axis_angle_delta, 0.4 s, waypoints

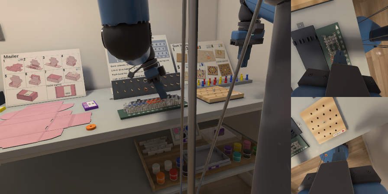R 435 -187 163, 14 0 -99, 0 -100 0, 2. L 427 129 58, -7 -34 -94, -98 19 1, 1. Base. Camera -223 172 250, 96 5 -28, 2 -100 -8

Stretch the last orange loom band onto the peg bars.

right position: 0.0 0.0 0.0; gripper: 0.6
left position: -0.1 0.2 0.0; rotation: -0.98 0.18 -0.06 8.2; gripper: 0.5
base: 0.0 0.0 0.0
